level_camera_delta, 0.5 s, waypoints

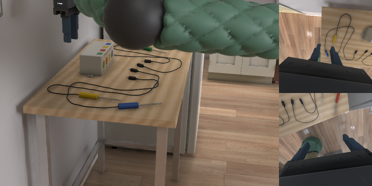R 266 276 1768, 0 100 0, 30 0 95, 110. L -194 338 1254, 0 100 0, 33 1 94, 32. Camera 562, 1 38 93, 100 -2 0

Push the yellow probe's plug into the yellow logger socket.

R500500500500500500500 L587562655500509500500
